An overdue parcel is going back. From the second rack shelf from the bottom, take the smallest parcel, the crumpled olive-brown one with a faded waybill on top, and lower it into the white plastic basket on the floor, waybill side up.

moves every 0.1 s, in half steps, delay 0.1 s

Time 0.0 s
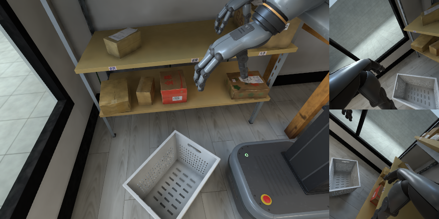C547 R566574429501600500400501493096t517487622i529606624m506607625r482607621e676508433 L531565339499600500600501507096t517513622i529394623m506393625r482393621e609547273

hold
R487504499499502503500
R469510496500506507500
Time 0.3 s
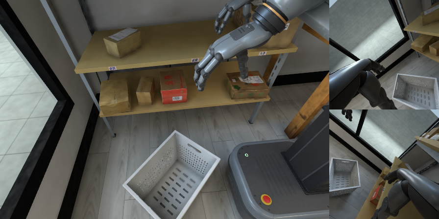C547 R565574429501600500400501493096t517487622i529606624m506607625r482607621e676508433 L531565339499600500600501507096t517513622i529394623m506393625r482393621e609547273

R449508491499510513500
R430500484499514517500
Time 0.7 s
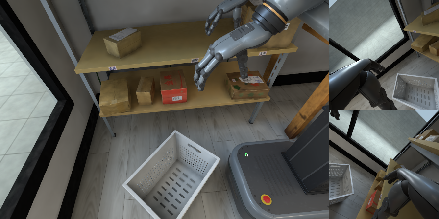C547 R553575427491600500400491502096t517487622i529606624m506607625r482607621e671519428 L531565339499600500600501507096t517513622i529394623m506393625r482393621e609547273

R414460470503514515500
R415452469502512513500
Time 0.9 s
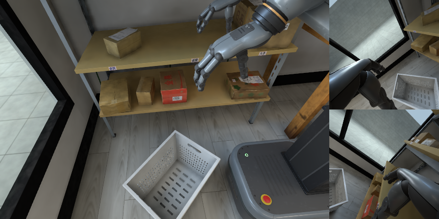C547 R543572424485599501401485507096t517487622i529606624m506607625r482607621e664527425 L531566339499600500600501507096t517513622i529394623m506393625r482393621e609547273

R424452471500510512500
R435454473501508509500
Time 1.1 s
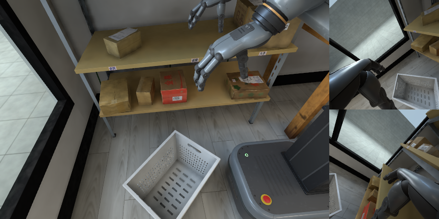C547 R534566420481598502403481511096t517487622i529606623m506607625r482607621e657534422 L531566339499600500600501507096t517513622i529394623m506393625r482393621e609547273

R448462479500506507500
R461470485502504506500
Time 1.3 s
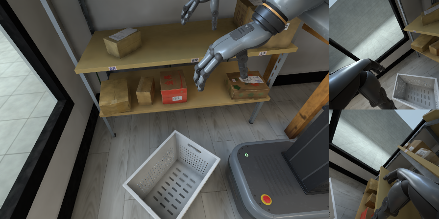C547 R527562418478598503403478514096t517487622i529606623m506607625r482607621e649539421 L531566339499600500600501507096t517513622i529394623m506393625r482393621e609547273

R479482490
R492492495
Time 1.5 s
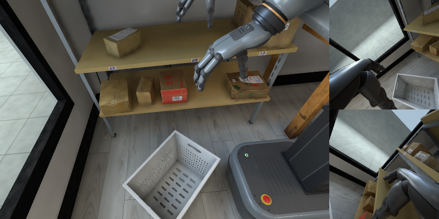C547 R523559416476597504404476515096t517487622i529606623m506607625r482607621e644541420 L531566339499600500600501507096t517513622i529394623m506393625r482393621e609547273

hold
hold
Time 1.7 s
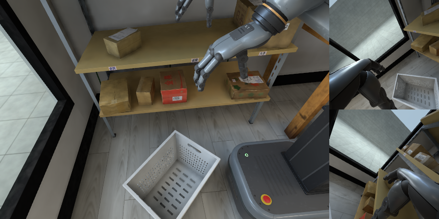C547 R523559416476597504404476515096t517487622i529606623m506607625r482607621e643542420 L531566339499600500600501507096t517513622i529394623m506393625r482393621e609547273

hold
R500502500 L500502500
R500508500e503506501 L500508500e500508500
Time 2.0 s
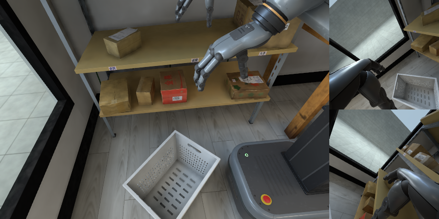C547 R523559416476597504404476515096t517487622i529606623m506607625r482607621e643542420 L531566339499600500600501507096t517513622i529394623m506393625r482393621e609547273

R500516500e503516501 L500516500e500516500
R500522500e500524500 L502522499e500526500
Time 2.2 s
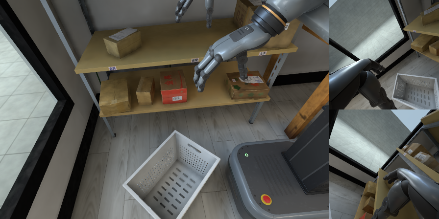C547 R523560416476597504404476515096t517487622i529606623m506607625r482607621e643542420 L531567339499600500600501507096t517513622i529394623m506393625r482393621e609547273

R500528500e500532500 L500528500e500532500
R500536500e500538500 L500536500e500538500
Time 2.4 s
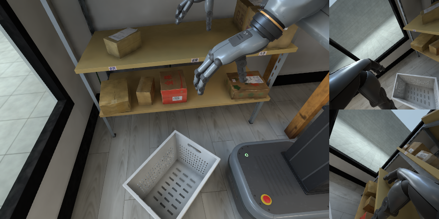C547 R523563416476597504404476515096t517487622i529606623m506607625r482607621e643545420 L531569339499600500600501507096t517513622i529394623m506393625r482393621e609550273

R500544500e502540499 L500544500e500542500
R500550500e503542498 L500550500e503542498
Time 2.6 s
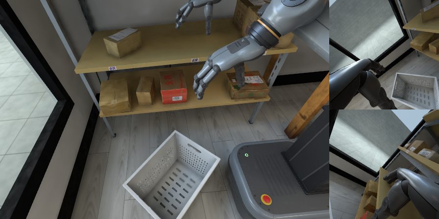C547 R523567416476597504404476515096t517487622i529606623m506607625r482607621e643549420 L531574339499600500600501507096t517513622i529394623m506393625r482393621e609554273

R500550500e503542498 L500550500e503542498
R500546500e503542498 L500546500e502542499
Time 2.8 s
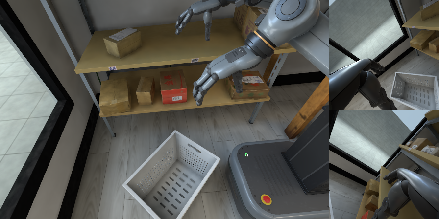C547 R523573416476597504404476515096t517487622i529606623m506607625r482607621e643553420 L531580339499600500600501507096t517513622i529394623m506393625r482393621e609559273

R502542499e502542499 L500542500e500542500
R502540499e501542502 L500540500e500542500
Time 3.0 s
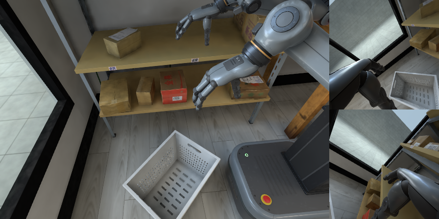C547 R523578416476597504404476515096t517487622i529606623m506607625r482607621e643558420 L531584339499600500600501507096t517513622i529394623m506393625r482393621e609563273

R500540500e501542502 L500540500e500542500
R500542500e500542500 L500542500e500542500
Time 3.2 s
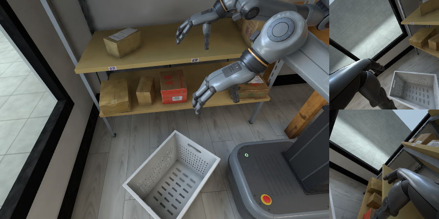C547 R523582416476597504404476515096t517487622i529606623m506607625r482607621e644562420 L531589339499600500600501507096t517513622i529394623m506393625r482393621e609568273

R500540500e500542500 L500540500e500542500
R500542500e500542500 L500540500e500542500
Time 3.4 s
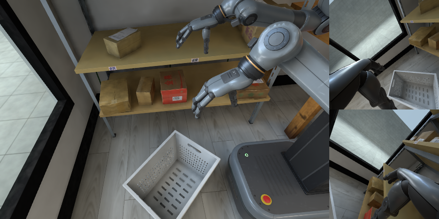C547 R523587416476597504404476515096t517487622i529606623m506607625r482607621e644567420 L531593339499600500600501507096t517513622i529394623m506393625r482393621e609572273

R500540500e500542500 L500540500e500542500
R500542500e500542500 L500542500e500542500
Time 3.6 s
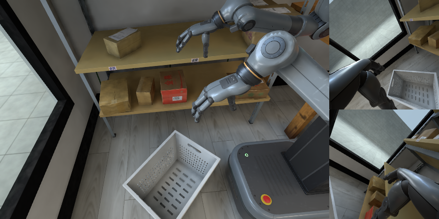C547 R523591416476597504404476515096t517487622i529606623m506607625r482607621e644571420 L531598339499600500600501507096t517513622i529394623m506393625r482393621e609577273

R500540500e500542500 L500542500e500542500
R500540500e500542500 L502540499e500542500
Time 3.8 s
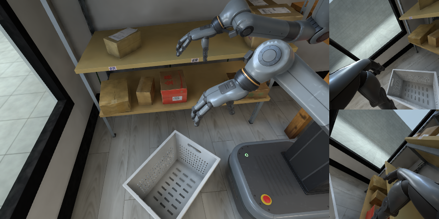C547 R523596416476597504404476515096t517487622i529606623m506607625r482607621e644576420 L531602339499600500600501507096t517513622i529394623m506393625r482393621e609581273

R500542500e500542500 L502542499e500542500
R500542500e500542500 L500542500e500542500
